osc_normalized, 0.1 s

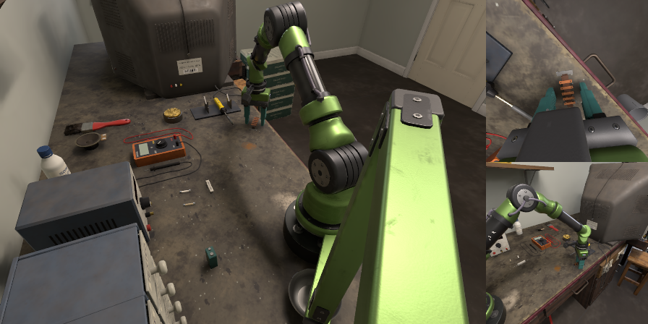R 318 -386 18, 0 0 -100, -98 -19 0, 48. Camera 14 423 555, 30 -70 -65, -92 -40 0

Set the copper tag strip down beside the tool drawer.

[0.000, 0.000, 0.000, 0.000, 0.000, 0.000, -0.03]
